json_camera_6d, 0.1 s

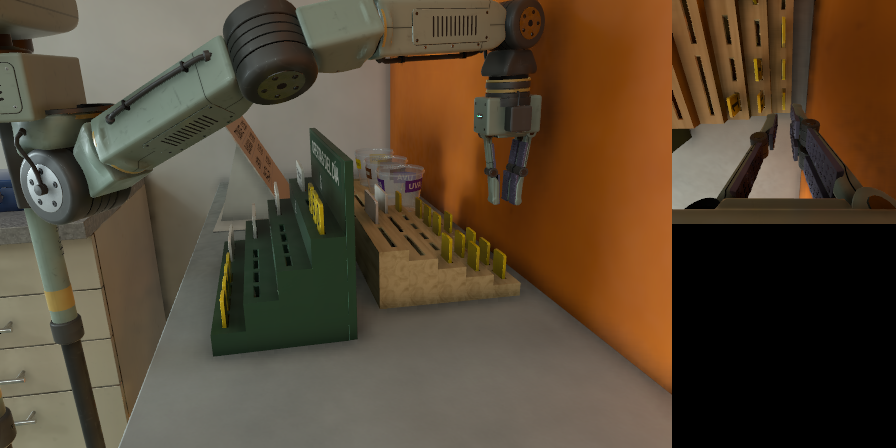R 265 -51 785, 5 95 30, 99 -9 11, 16. Base. Camera 359, -4 -95 -30
{"arm": {"position": [0.265, -0.051, 0.785], "rotation": [-0.135, -0.288, 0.948, 0.989, -0.092, 0.112], "gripper": 0.016}, "base": [0.000, 0.000, 0.000]}

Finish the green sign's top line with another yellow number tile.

{"arm": {"position": [0.266, -0.026, 0.793], "rotation": [-0.133, -0.289, 0.948, 0.990, -0.093, 0.111], "gripper": 0.016}, "base": [0.000, 0.000, 0.000]}
